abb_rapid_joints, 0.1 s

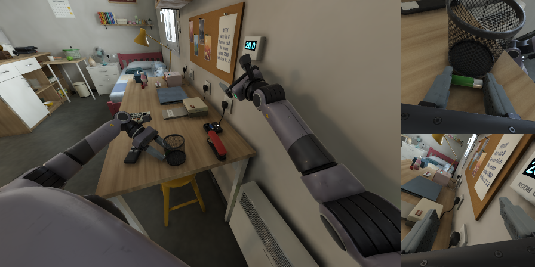R joints 70 -17 -38 50 -156 24 -30, 680 160 1034, 76 65 1, 51 -60 62, 94. L joints 20 55 -9 82 -70 91 -80, 435 348 768, 10 -81 -57, -99 -12 0, 49. Torso joints 232. Camera 136 38 1170, 72 35 -60, 43 -90 0
T_ROB_R: MoveAbsJ [70.0,-16.6,-37.9,50.2,-155.8,24.0,-30.2], vmax, fine, tool0;
T_ROB_R: g_MoveTo 94.0;
T_ROB_L: MoveAbsJ [20.5,54.9,-8.8,81.9,-70.2,90.8,-80.0], vmax, fine, tool0;
T_ROB_L: g_MoveTo 48.7;
Set_torso [231.9];

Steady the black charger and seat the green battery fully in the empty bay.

T_ROB_R: MoveAbsJ [70.0,-16.6,-37.8,50.3,-155.8,24.1,-30.1], vmax, fine, tool0;
T_ROB_L: MoveAbsJ [24.6,55.3,-9.4,79.1,-70.1,92.4,-78.8], vmax, fine, tool0;
T_ROB_L: g_MoveTo 38.8;
